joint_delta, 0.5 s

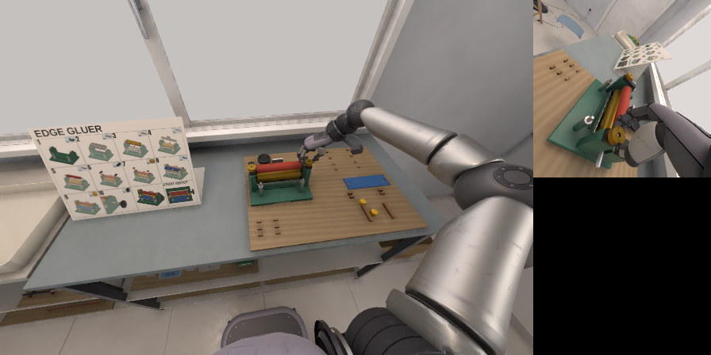R joints 124 54 50 79 -35 -65 -66, 535 -219 917, 0 1 -100, 29 96 1, 15, tips 4 29 102, 22 55 104, 9 58 105, -9 36 47. Torso joints 660. Base. Head -8 49. Camera 128 -12 1330, 65 -10 -75, -15 -99 0

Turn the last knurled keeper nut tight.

R529493505486504460506514t502491501i501507500m501506499r500500501 B500500500
